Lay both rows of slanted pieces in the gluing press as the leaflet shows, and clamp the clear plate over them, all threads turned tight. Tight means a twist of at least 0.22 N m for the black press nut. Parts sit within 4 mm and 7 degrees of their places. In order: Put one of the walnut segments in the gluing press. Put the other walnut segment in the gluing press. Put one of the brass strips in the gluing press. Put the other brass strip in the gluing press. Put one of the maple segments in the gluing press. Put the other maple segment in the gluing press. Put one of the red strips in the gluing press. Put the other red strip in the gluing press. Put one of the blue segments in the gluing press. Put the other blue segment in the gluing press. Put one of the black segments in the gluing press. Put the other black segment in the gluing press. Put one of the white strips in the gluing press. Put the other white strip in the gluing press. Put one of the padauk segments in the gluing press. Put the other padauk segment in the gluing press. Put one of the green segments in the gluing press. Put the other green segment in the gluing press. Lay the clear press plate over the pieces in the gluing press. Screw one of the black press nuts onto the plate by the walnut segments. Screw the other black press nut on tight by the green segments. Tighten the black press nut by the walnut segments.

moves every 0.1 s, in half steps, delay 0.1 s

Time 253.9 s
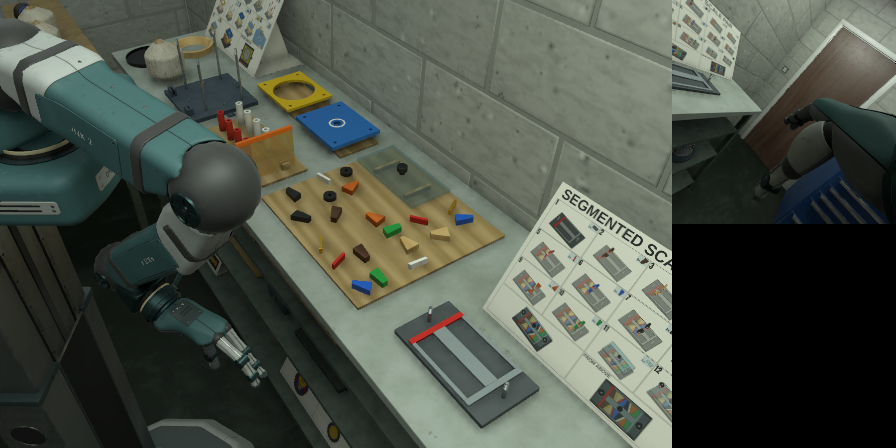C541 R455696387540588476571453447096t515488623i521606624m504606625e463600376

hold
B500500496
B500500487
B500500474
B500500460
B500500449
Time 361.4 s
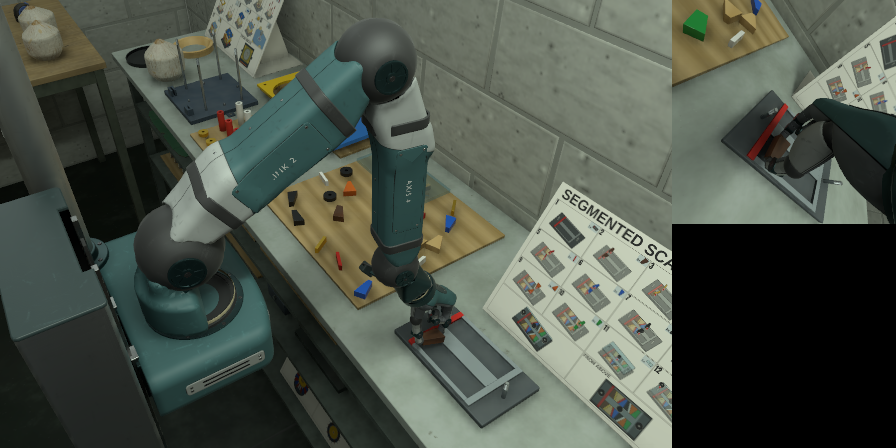C541 R539725427497598483584512553023t515521625i515573626m506545563e508582414

R499508501501500499500
R496514504
R499510504501500499500
R503502503500500497500
R500502500502500491500
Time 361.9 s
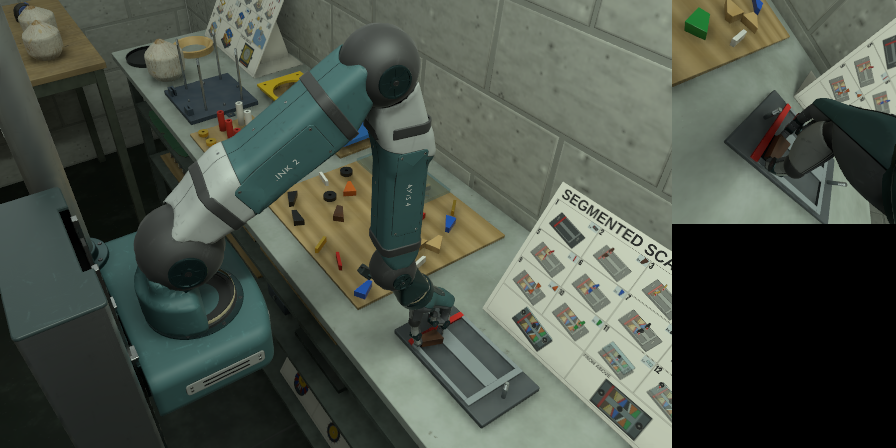C541 R539727427498599483584511553023t515521625i515573626m506545563e509584414

R497504500505500488500
R496502499505500486500
R494502500505500486500
R496502502504500490500
R496500502
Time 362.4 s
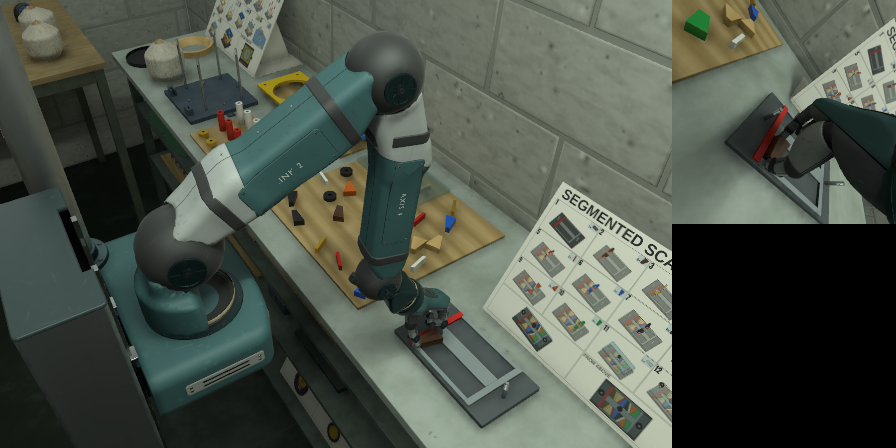C541 R538727428509599488585499553023t515520625i515573626m506545563e511587415

R499500501500500500500
R500500500
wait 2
Rt500505499i500496499
Rt500501500i500499500
Rt500498500i500502500
Rt500495500i500504500
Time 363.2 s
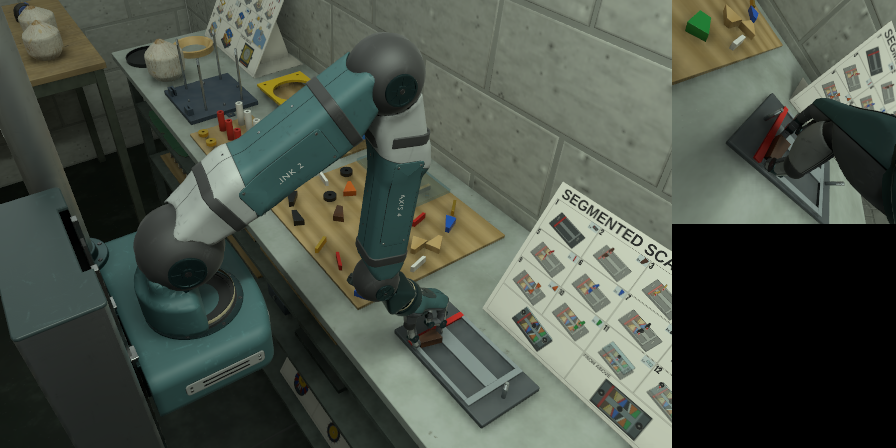C541 R538727428509599488585499553024t515520625i515574626m506545563e511587416

Rt500493500i500506500m500499503
Rt500495500m500499506
Rm500500507
Rt500500499m500500506
Rm500500506
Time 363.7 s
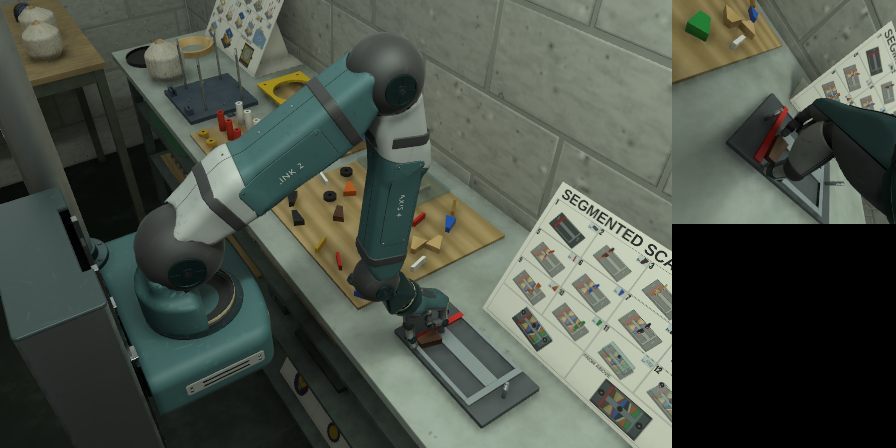C541 R538727428509599488585499553033t515514625i515580626m506544569e511587416

Rt500501500
R499484501
R499458501m500500501
R485442519500494500500
R460442548500484500500i500499500
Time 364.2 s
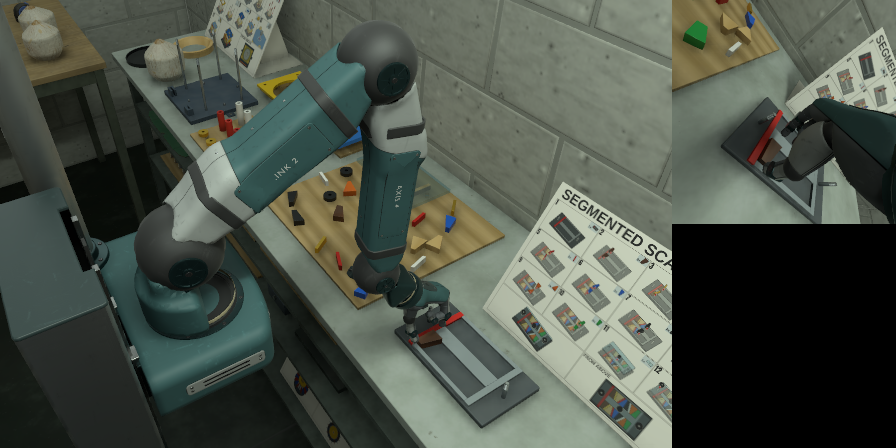C541 R537722428509599488584499554032t515515624i515580626m506544574e509583415

R442458577500474500500
R432480597500468503500
R431496607500464503500
R433500611501464501500
R433500617501466501500
